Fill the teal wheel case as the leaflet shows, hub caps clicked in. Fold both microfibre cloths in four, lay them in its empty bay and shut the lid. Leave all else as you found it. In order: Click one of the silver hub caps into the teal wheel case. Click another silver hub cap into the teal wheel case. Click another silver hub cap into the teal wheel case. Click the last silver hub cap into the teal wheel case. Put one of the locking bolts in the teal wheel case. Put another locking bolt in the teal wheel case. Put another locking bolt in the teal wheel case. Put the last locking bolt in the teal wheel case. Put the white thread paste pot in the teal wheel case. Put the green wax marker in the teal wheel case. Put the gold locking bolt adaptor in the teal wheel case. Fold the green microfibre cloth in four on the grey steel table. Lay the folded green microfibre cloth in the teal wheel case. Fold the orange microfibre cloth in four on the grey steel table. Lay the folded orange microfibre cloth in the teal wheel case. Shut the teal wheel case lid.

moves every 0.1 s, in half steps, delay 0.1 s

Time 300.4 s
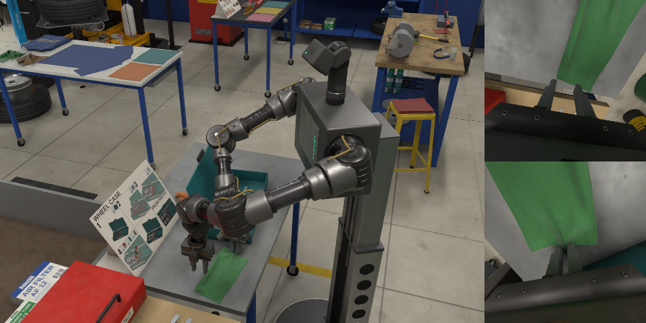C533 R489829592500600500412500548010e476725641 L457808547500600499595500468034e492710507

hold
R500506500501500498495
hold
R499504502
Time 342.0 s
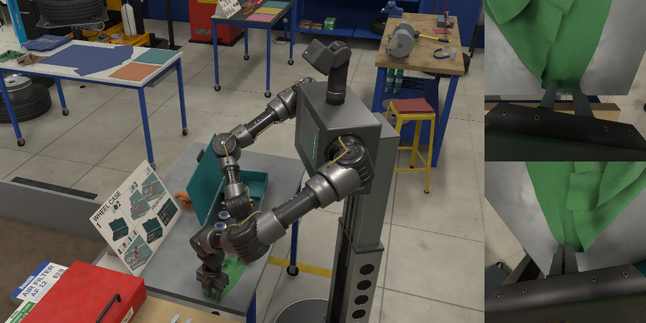C533 R499829578500600500414500550002e482725626 L470829534500600500585500447029e502724496

L500506500500500500496
hold
L501506498500500500496
hold
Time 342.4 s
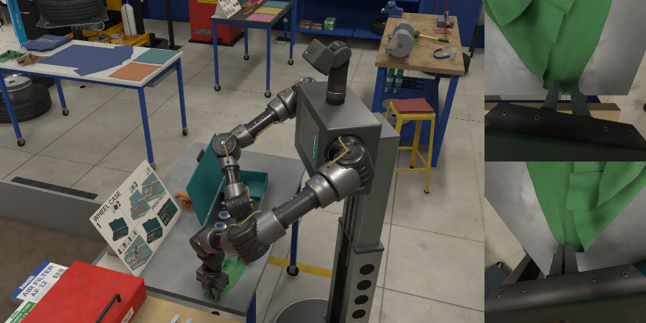C533 R499829578500600500414500550002e482725626 L470829534500600500585500447022e502724497

L500506500500500500497
hold
L500508500500500500497
hold
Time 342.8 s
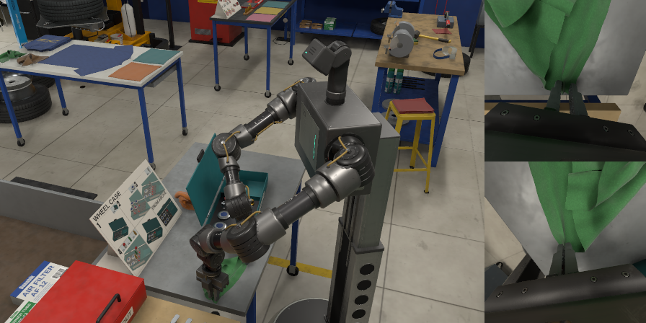C533 R499829578500600500414500550002e482725626 L470829534500600500585500447016e502724497

L501506498500500500497
hold
L501506498501500498497
hold
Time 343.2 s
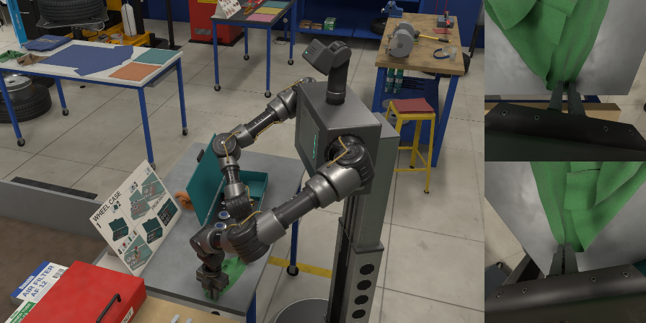C533 R499829578500600500414500550002e482725626 L470829534500600500585500447011e502724497

L500506500500500500497
hold
hold
hold
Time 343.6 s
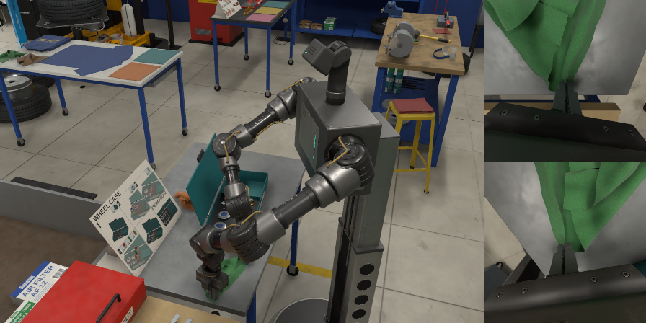C533 R499829578500600500414500550002e482725626 L470829534500600500585500447003e502724497

hold
L501508498
hold
L501506498
L502506501
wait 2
R498486501500502500500 L498492501
R495470503500504500500 L495476503500502500500
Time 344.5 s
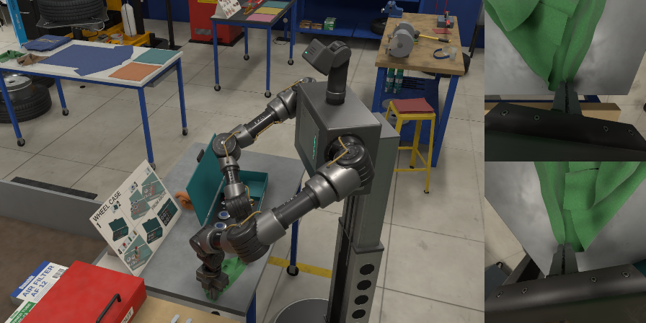C533 R499829578500600500414500550002e482725626 L470829534500600500585500447003e502724497

R493452504500504500500 L491456504500504500500
R492440506500506500500 L490442508
R494434507501508498500 L488434507500504500500
R495434505501508498500 L488436507500504500500
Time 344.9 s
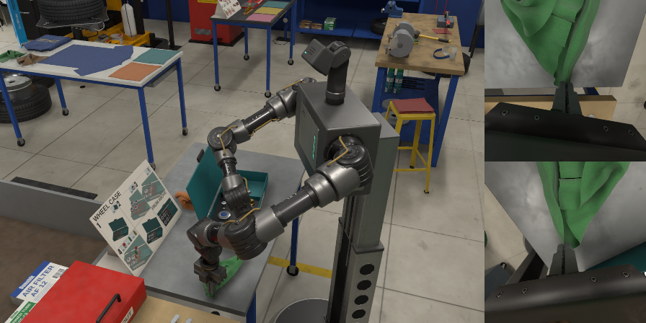C533 R498820579499600500415500553002e478720628 L468821535500600500584500445003e500719495

R496434501502508499500 L486436507501506498500
R497434497502510501500 L484438506501508498500
R498434493500512500500e487448494 L482436504500512500500
R498436493500512500500e489436487 L483438502500512500500
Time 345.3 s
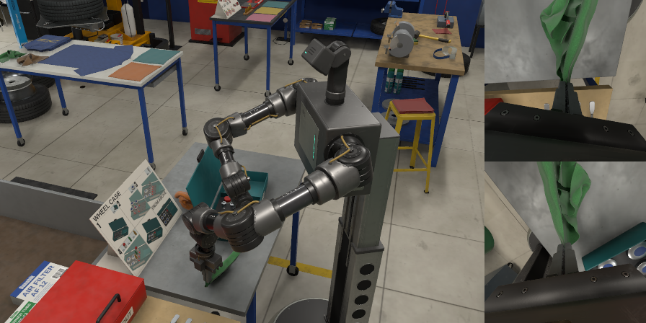C533 R497804579500600500420500559002e475711629 L465806536500600500581500441003e498711494

R501436490501514498500e492434483 L479438501500514500500
R502436486501514498500e495444486 L479438503500514500500
R502434484500516500500e498436483 L479436503500516500500e485444508
R502436484500516500500e501432482 L478438505500516500500e484432512
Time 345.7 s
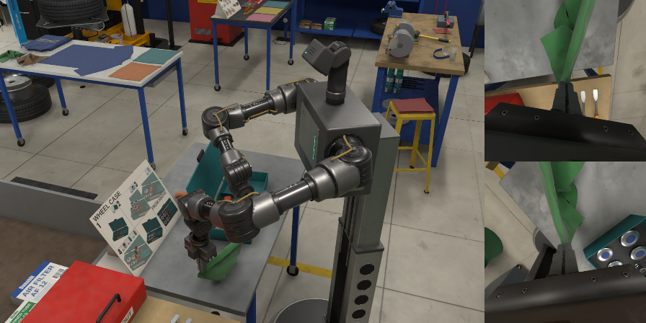C533 R497791576500600500426500567002e473698627 L461793537500600500574500433003e496702493

R505438483500518500500 L478440504500518500500e483432516
R506438479500520500500 L481440503500520500500e488432513
R506442477500520500500e510448480 L481442503500520500500e493442511
R508450477502520499500e513444476 L482450504500520500500e495456511
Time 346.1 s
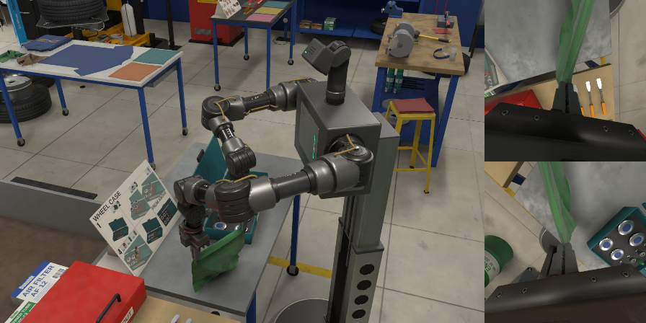C533 R497777572500600500436500576002e473686623 L456780537500600500565500424003e493688496

R508462479502516499500e511458480 L487462503500516500500
R504472485500512500500 L491472502500512500500
R504486493 L496486501
hold
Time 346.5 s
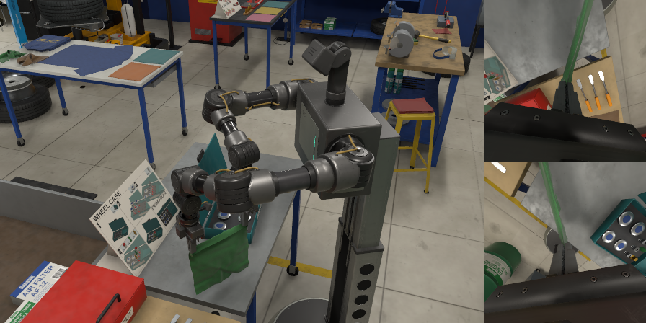C533 R499770569500600500444500583002e475677619 L454773538500600500556500417003e493681498

hold
hold
R500500500
hold
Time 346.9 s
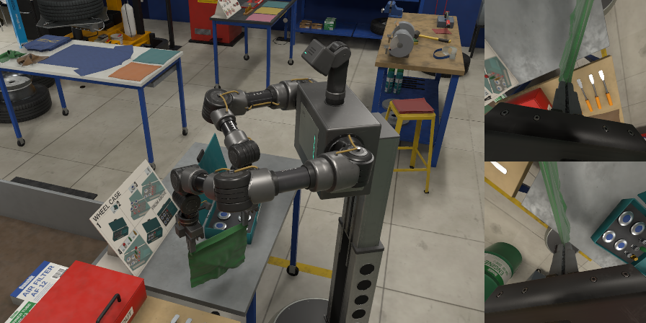C533 R498770569500600500444500583002e475677619 L454773538500600500556500417003e493680498

hold
hold
hold
hold
